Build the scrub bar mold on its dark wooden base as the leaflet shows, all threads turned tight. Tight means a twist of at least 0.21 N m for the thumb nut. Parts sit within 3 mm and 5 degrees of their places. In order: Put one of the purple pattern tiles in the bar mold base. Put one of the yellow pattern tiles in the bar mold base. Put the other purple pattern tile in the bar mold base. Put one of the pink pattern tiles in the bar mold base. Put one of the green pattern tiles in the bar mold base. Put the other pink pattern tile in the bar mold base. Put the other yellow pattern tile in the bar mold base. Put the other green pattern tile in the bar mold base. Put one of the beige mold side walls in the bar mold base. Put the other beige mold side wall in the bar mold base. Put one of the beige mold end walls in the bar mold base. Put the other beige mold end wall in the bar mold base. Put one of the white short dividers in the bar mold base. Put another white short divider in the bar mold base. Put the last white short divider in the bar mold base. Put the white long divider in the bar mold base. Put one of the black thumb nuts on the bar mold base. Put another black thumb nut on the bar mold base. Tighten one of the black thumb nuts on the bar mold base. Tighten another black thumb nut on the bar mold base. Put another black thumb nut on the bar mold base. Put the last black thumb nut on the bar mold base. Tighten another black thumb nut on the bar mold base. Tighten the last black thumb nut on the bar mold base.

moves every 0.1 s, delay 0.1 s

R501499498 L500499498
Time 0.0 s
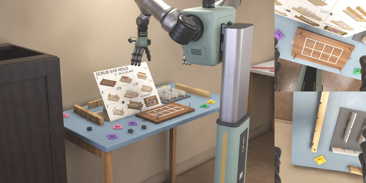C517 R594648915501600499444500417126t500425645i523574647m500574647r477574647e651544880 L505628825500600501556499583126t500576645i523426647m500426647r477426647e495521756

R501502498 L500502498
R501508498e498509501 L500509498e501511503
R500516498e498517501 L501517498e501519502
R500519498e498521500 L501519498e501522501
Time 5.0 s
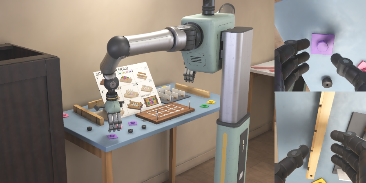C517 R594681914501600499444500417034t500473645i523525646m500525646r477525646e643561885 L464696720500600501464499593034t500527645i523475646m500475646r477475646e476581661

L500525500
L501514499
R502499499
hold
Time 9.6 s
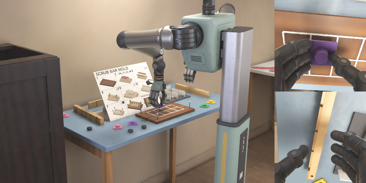C517 R594682915501600499444500417034t500473645i523525646m500525646r477525646e643561885 L529691808501600500575499567029t500523644i523477646m500477646r477477647e483587760

hold
hold
L501506499501499500500e502500503
L502512498501498501500e503505503
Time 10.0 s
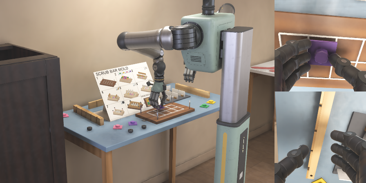C517 R594681915501600499444500417034t500473645i523525646m500525646r477525646e643561885 L529692809501600501575499567029t500523644i523477646m500477646r477477647e483588761

L501510498
L500505498
L500503498
L501502498
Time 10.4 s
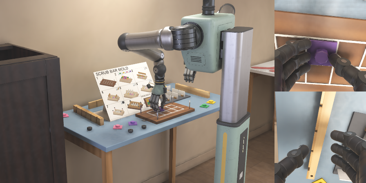C517 R594681915501600499444500417034t500473645i523525646m500525646r477525646e643561885 L529696808500600501574499568029t500523644i523477646m500477646r477477647e484590761

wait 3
Lt500473487i500513495m500513495r500517494
Lt500484494i500507498m500507498r500509497
Lt500499499i500501500m500501500r500501499
Lt500504501i500498501m500498501r500498500
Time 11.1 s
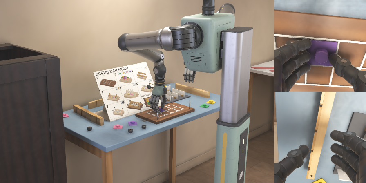C517 R594681915501600499444500417034t500473645i523525646m500525646r477525646e643561885 L529697808500600501574499568029t500523644i523477646m500477646r477477647e484590761

Lt500505501i500497501m500497501r500497500
hold
L499493498t500502500i500499500m500499500
L498480497500498500500
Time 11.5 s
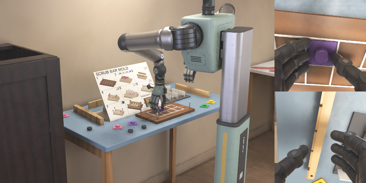C517 R594681915501600499444500417034t500473645i523525646m500525646r477525646e643561885 L529696808500600501574499568035t500527645i523475647m500474647r477475647e484589761

L489472488500492500500
L475471472500483500500
L463477459500475500500
L456486453500470499500
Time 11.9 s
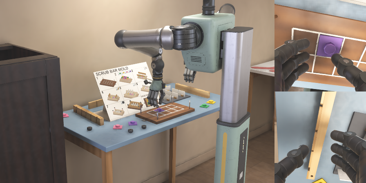C517 R594682915501600499444500417034t500473645i523525646m500525646r477525646e643561885 L522685801499600502560499580035t500527645i523475647m500475647r477474647e474583748

L456495451499468499500
L456499452499467500500
L457502453499469500500
L458505454499473500500e490498439
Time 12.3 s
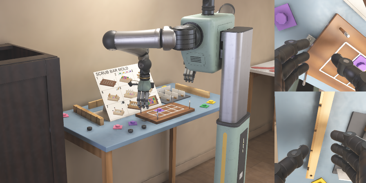C517 R594681915501600499444500417034t500473645i523525646m500525646r477525646e643561885 L502683781500600501516499599035t500527645i523475647m500475647r477474647e464582721

L467509463500481500500e496500454
L480514477500489500500
L491514489
L497507497500499500500
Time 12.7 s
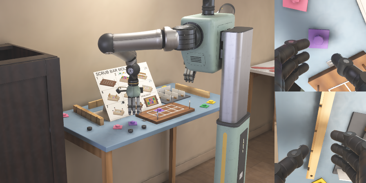C517 R594681914501600499444500417034t500473645i523525646m500525646r477525646e643561885 L489688768500600501492499600035t500527645i523475647m500475647r477474647e463584707

hold
hold
hold
hold
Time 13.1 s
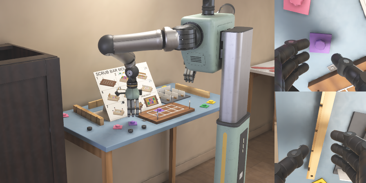C517 R594682915501600499444500417034t500473645i523525646m500525646r477525646e643561885 L489689768500600501491499600035t500527645i523475647m500475647r477474647e463584707

hold
L500500498
hold
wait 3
R500498500500500501500
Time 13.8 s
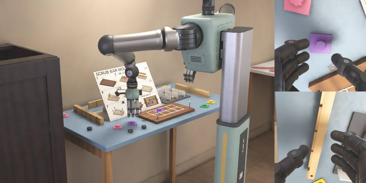C517 R594681915501600499444500417034t500473645i523525646m500525646r477525646e643561885 L489689767500600501492499600035t500527645i523475647m500475647r477474647e463584707

R499498502501500502500
R499498504501501503500
R498498506501501504500e508509499
R498497509501501506500
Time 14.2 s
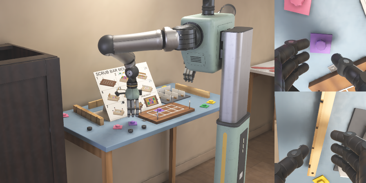C517 R593681916497600500443499418034t500473645i523525646m500525646r477525646e645562884 L489689767500600501492499600035t500527645i523475647m500475647r477474647e463584707

R497497512502502507500
R496497513502502508500
R495497514502502509500e517519495
R495498514502502510500
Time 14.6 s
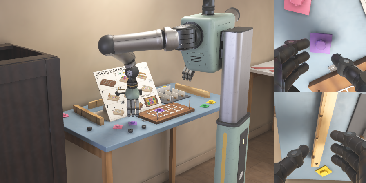C517 R591681922487599503442494419034t500473645i523525646m500525646r477525646e651567883 L489689767500600501492499600035t500527645i523475647m500475647r477474647e463584707

R495499515502502511500
R495500515502502512500
R493502515503503512500
R492504514503503513500e512535490
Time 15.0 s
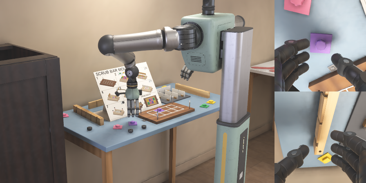C517 R588681930470595506441487421034t500473645i523525646m500525646r477525646e659579879 L489689767500600501492499600035t500527645i523475647m500475647r477474647e463584707

R490505512502502513500e509542488
R488509511502503514500e505546487
R485511512504503513500e499547487
R484513515505503512500e492550487
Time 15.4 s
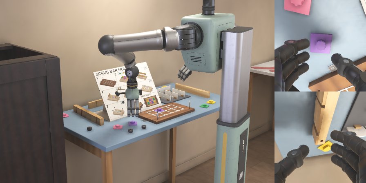C517 R583685936453587511441478423034t500473645i523525646m500525646r477525646e663596874 L489689767500600501492499600035t500527645i523475647m500475647r477474647e463584707

R483514520506503509500e482548489
R485516525508503504500e475542493
R489515528509503499500e470534497
R494515528508503494500e467526501
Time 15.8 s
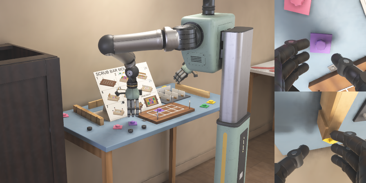C517 R576691947445580521440480422034t500473645i523526646m500525646r477525646e656616870 L489689767500600501492499600035t500527645i523475647m500475647r477474647e463584707

R498517526507502490500i500499501e465519504
R499522524506501487500i500494502e463515505
R497527522505499485500i500488502e461512505
R495531518504498484500i500481503e463510505
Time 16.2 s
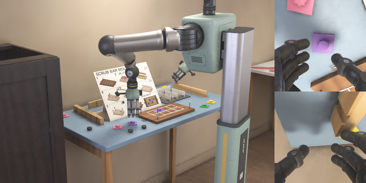C517 R575691956455585527439492421034t500473645i523541644m500525646r477525646e642622872 L489689766500600502492498600035t500527645i523475647m500475647r477474647e463584707

R492535514503496483500i500478503e463509503
R489536510503495483500i500476504e464510500
R486537505503493483500i500473504e467510498
R501506507500502502500t500497500i500475505m500503501r500503501e508502498 L499501506
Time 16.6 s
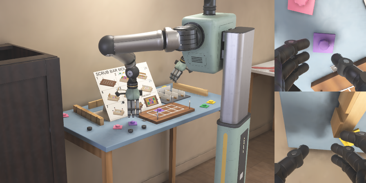C517 R571692958468593519447499415034t500473645i523536642m500525646r477525646e625620878 L489689766500600502492498600035t500527645i523475647m500475647r477474647e463584708

Ri500478505
Ri500486503m500503500r500503500
Rt500499500i500490501
Ri500493501
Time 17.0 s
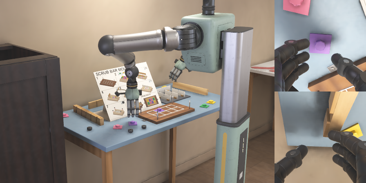C517 R571690960463591517445494417040t500470645i523520647m500528647r477528647e625618879 L489690767500600501491499600035t500527645i523475647m500475647r477474647e463584708

Ri500496501
R499513500502497497500i500499500
R490516494499490491500i500500501
R480518487498482484500i500502501
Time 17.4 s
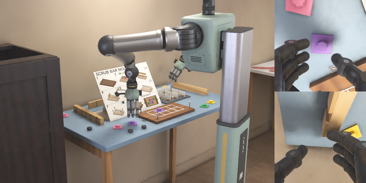C517 R568691958467593515450496413040t500470645i523518646m500529646r477529646e621616880 L489689767500600501491499600035t500527645i523475647m500475647r477474647e463584707

R470519482498476479500i500505502
R464521479498474477500i500514505
R465523480500476479500i500522509e438485493
R474527484501482485500i500528510e460503487
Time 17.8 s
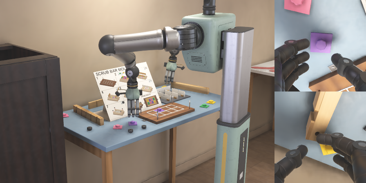C517 R555695950495600504484503401040t500470645i523512643m500529646r477529646e594604883 L489690767500600501492499600035t500527645i523475647m500475647r477474647e463584707

R490532492501491492500i500524506e482513489
R501522499i500507500e495512493
R506512499i500501500
hold
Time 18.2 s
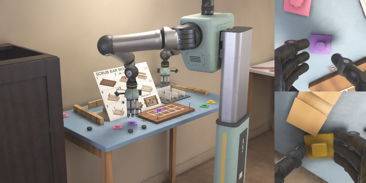C517 R551702948501600503493503400040t500470645i523529646m500529646r477529646e589607880 L489689767500600501491499600035t500527645i523475647m500475647r477474647e463584707

Ri500500501m500500501r500500501
hold
R505509499
R505500498m500501501e508510499
